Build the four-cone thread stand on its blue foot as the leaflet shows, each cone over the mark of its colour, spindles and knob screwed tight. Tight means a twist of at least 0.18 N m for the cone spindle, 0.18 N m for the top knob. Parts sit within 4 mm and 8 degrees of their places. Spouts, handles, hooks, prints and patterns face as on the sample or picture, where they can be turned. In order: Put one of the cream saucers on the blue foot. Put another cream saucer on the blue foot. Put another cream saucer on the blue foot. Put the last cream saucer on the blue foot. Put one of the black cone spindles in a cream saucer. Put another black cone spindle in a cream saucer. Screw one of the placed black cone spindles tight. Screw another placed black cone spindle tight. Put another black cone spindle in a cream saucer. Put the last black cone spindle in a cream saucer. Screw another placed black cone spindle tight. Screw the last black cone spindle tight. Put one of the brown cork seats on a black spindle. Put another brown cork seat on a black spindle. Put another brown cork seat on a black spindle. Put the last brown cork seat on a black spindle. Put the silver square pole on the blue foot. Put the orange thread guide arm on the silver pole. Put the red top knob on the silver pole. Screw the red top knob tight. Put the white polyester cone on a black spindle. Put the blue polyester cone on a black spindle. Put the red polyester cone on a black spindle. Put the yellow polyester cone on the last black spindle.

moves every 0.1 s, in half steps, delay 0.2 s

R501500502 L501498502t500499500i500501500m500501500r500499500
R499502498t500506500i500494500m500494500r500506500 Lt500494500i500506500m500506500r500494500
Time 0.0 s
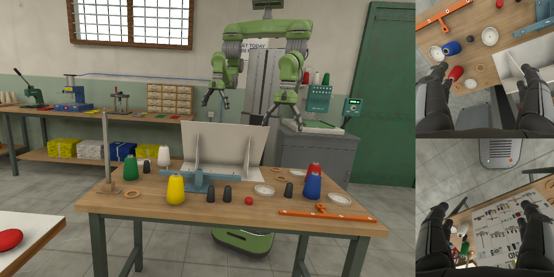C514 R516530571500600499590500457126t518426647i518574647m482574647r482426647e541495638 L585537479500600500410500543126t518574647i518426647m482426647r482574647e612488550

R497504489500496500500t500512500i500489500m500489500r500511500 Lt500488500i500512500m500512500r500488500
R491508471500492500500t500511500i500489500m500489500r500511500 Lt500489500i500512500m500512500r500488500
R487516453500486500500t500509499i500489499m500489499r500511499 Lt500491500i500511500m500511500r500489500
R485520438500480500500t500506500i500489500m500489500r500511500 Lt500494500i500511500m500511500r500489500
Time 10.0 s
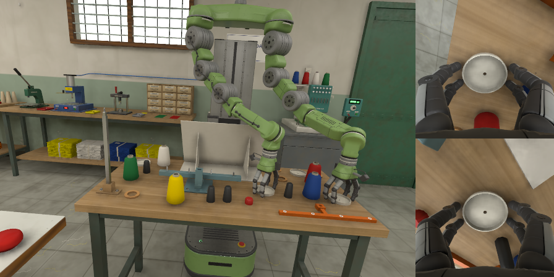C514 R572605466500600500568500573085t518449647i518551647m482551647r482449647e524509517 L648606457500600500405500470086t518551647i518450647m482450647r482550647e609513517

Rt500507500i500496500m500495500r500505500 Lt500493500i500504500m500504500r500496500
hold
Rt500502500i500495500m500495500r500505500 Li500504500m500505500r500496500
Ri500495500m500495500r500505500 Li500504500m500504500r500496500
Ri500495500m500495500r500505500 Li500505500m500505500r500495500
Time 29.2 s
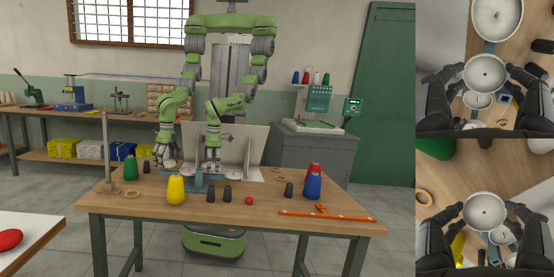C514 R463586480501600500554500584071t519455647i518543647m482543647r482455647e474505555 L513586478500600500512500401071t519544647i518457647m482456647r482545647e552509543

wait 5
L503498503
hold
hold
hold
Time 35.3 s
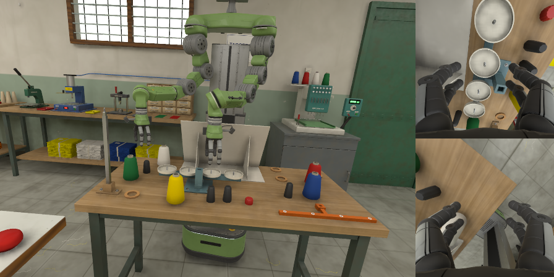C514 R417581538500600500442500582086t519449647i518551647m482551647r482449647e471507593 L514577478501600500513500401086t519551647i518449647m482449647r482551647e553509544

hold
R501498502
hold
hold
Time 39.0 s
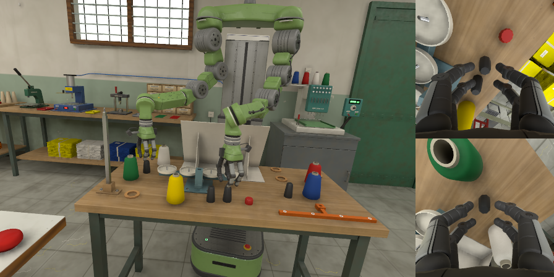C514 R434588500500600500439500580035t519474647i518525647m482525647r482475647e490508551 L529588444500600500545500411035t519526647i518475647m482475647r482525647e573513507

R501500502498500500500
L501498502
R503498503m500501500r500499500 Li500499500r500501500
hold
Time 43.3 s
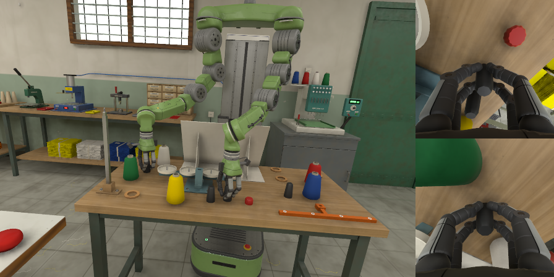C514 R435602500500600500440500580005t519490645i518512645m482512646r482488645e488512549 L530601443500600500546500411005t519509646i518488646m482487646r482511646e571513504

R512456493500482500500 L496444516500448500500
R521448483500476500500 L494438525502436500500t499488494i500519491m500519491r500482491
R532444471500472500500 L492432533502428500500t499486494i500521490m500521490r500480490
R540444463500468500500 L490436539502430500500t499485492i500523488m500523488r500477488
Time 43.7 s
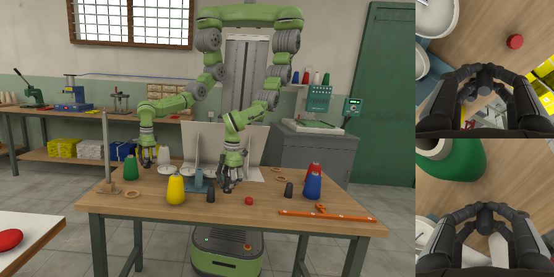C514 R435595499500600500434500576005t519490645i518512645m482512646r482488645e489510550 L529592445500600500565500424005t519509646i518488646m482487646r482511646e573514507

R548450458500464500500 L491450545500440500500
R547458460500462500500 L489468553502446499500
R544470464500466498500 L483484560502446499500t499485493m500523489
R542478465500472498500 L474496561502436500500
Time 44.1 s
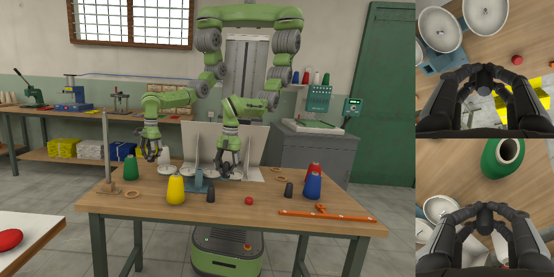C514 R443584492499600500419499559005t519490645i518512645m482512646r482488645e492507550 L527580452499600499593500462004t519508645i518488646m482487646r482511646e575516514

R543488470500476498500 L467506564500426500500
R548498475500478500500 L466512561500422500500
R549508479500478500500 L467516558502426500500
R546512483498478500500 L471516548502436500500
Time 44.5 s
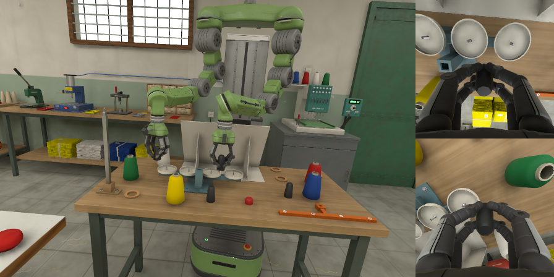C514 R453580484500600501408499538005t519490645i518512645m482512646r482488645e493505549 L520579466500600500599500513004t519508646i518488646m482487646r482511646e575519521

R540512488499482498500 L476512537500448500500
R531508491498488500500 L484508529500462502500
R519506497500492500500 L489506520501474502500
R511504499 L495504511502486500500t499488494i500519491m500520491r500481491
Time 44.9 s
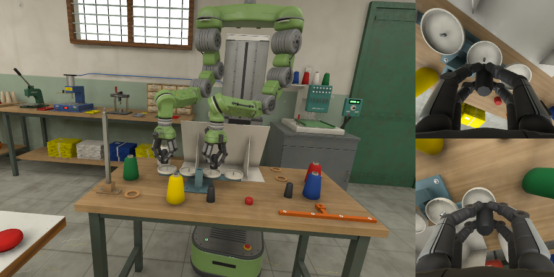C514 R462582480500600500403500525005t519490645i518512645m482512646r482488645e495506549 L514582475501600500585500553004t519508646i518488646m482487646r482511646e574520524

Lt499490496i500516493m500516493r500485493
L501498502
R501498502
hold
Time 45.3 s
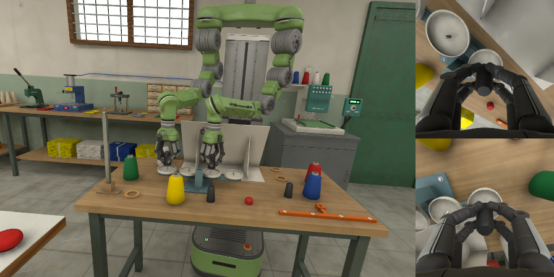C514 R463583480500600500403500523005t519490645i518512645m482512646r482488645e495506548 L513583477500600500579500561005t519509646i518488646m482487646r482511646e574520524

hold
hold
R501500502500498500500 L502500500
R501504502 L503504503498500501500
R501508502 L503508503
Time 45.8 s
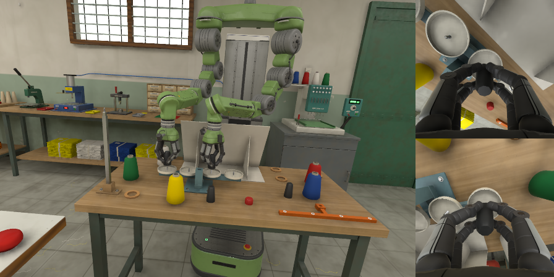C514 R463583480500600500403500522005t519490645i518512645m482512646r482488645e495506549 L513583477500600501580500560005t519509646i518488646m482487646r482511646e574520524

R502508500498500500500 L503510503
R502508500 L501508502
R502508500 L503510503
R501510502 L502510500
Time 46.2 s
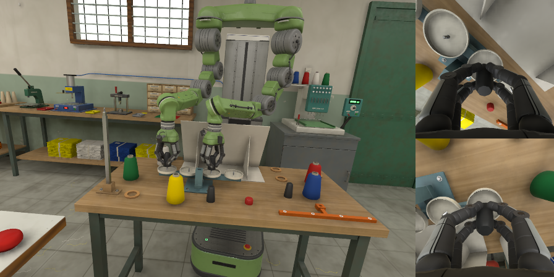C514 R463585480500600500402500522005t519490645i518512645m482512646r482488645e495507549 L513585477500600500580501560005t519509646i518488646m482487646r482511646e575521525

R501510502 L502510500
R501510502 L502508500
R502510500 L501508502
R502508500 L501508502
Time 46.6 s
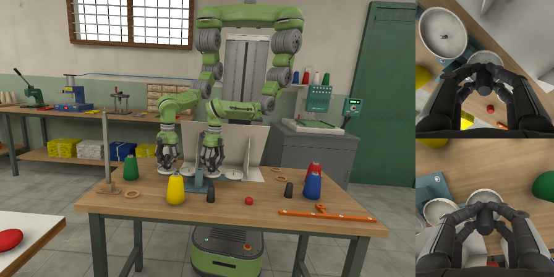C514 R463588480500600500402500522005t519490645i518512645m482512646r482488645e495508548 L513587477500600500580500560005t519509646i518488646m482487646r482511646e575521525

R501508502 L503510503
R501506502 L504506501
R501498502 L502498500
Lt499489494i500517492m500518492r500483492
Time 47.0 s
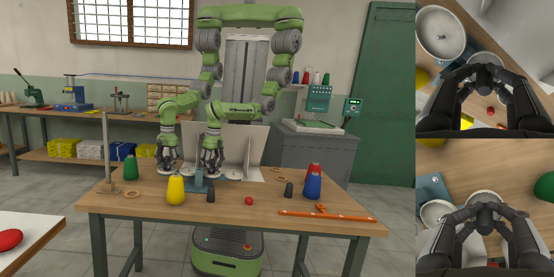C514 R463589480500600500402500522005t519490645i518511645m482512645r482488645e495508548 L513589478500600500580501560005t519509646i518488646m482487646r482511646e575521525

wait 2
Lt499489495
Ri501479490m501478489r501521490
hold
R502500500 Lt499486493i500521490m500521490r500480490
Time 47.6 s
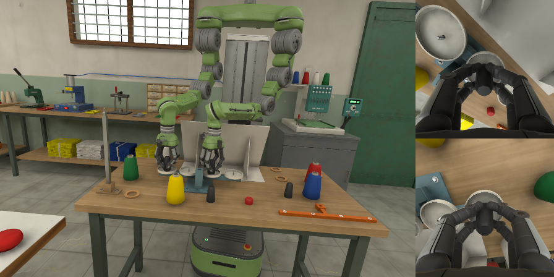C514 R463589480500600500402500522005t519490645i518511645m482512645r482488645e495508548 L513589478500600500580501560005t519509646i518488646m482487646r482511646e575521525

R502502500 L504500499500502500500t499488494i500518491m500519491r500482491
R502502500500526500500 L504502499500528498500t499490495i500516493m500516493r500485493
R502504500500568500500 L502502499500568498500t499489495i500517492m500517492r500483492
R502504500500596500500 L502500499500598500500t499487494i500520491m500520491r500481491
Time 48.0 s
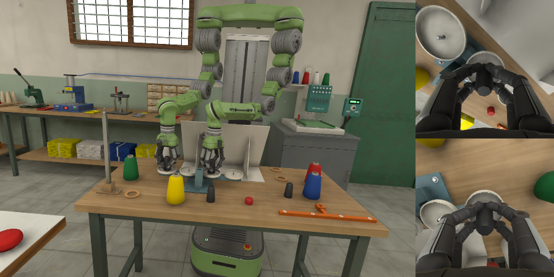C514 R463589480500600500404500528005t519490645i518511645m482512645r482488645e494508548 L513589477500600500584500555005t519509646i518488646m482487646r482511646e575521525

R501502502500606502500 L504500499500608500500t499486493i500522489m500522489r500479489
R501502502500606502500 L504498499500608500500t499485493i500523489m500523489r500478489
R502502500500608500500 L502498499498610500500
R502502500500608500500 L502498500498610500500
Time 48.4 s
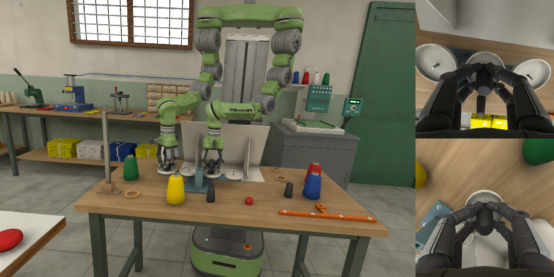C514 R463589480500600500444500583005t519490645i518511645m482512645r482488645e495510548 L513589477500600500599500487004t519508646i518488646m482487646r482511646e574521525

R501502502500608500500 L502498500498610500500
R502502500500606502500 L504498501500610500500
R502502500500606502500 L504498501500610500500
R502502500500606500500 L504498501498608500500
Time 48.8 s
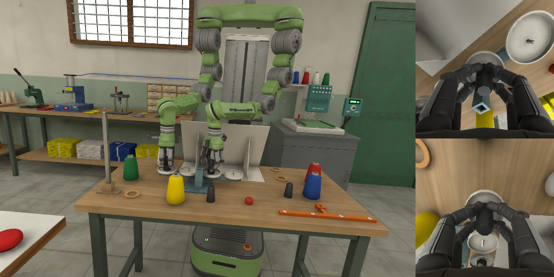C514 R463589480500600500516500599005t519490645i518512645m482512645r482488645e495513549 L513589477499600500561500421004t519508646i518488646m482487646r482511646e574520525

R502502500500608500500 L504498501498608500500
R502502500500608502500 L504498501498610500500
R502502500500608502500e500506500 L504498501500610500500
R502502500500608500500 L504498501500610500500
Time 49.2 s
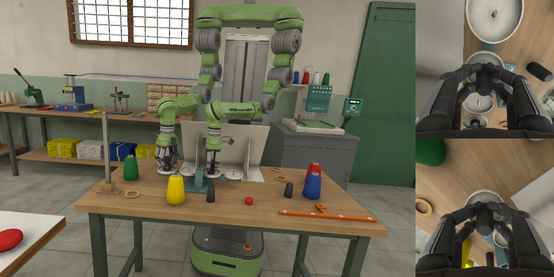C514 R463589480500600500579500562005t519490645i518512645m482512645r482488645e495515549 L513589477500600500489500401004t519508646i518488646m482487646r482511646e574519525

R502502500500608500500 L504498501498610500500
R502502500500606500500 L504498501498610500500
R502502500500606502500 L506498501498608500500
R502502500502608500500 L506498500500608500500
